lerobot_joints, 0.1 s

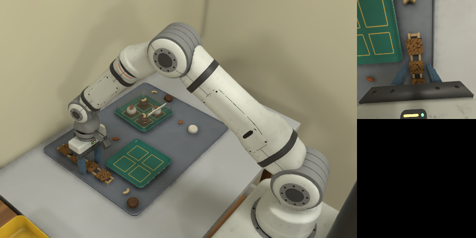R joints -13 51 91 0 39 11, 635 136 828, -1 0 -100, -4 100 0, 51. Torso joints 526. Base. Camera -71 684 1774, 44 -62 -65, -78 -63 7
{"j1.pos": -13.2, "j2.pos": 50.9, "j3.pos": 90.8, "j4.pos": 0.4, "j5.pos": 38.8, "j6.pos": 10.5, "grip.pos": 47, "t1.pos": 525.8, "forward.pos": 0.0, "left.pos": 0.0, "turn_left.pos": 0.0}

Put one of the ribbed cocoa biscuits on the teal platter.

{"j1.pos": -13.2, "j2.pos": 51.3, "j3.pos": 90.8, "j4.pos": 0.4, "j5.pos": 38.3, "j6.pos": 10.5, "grip.pos": 47, "t1.pos": 525.8, "forward.pos": 0.0, "left.pos": 0.0, "turn_left.pos": 0.0}
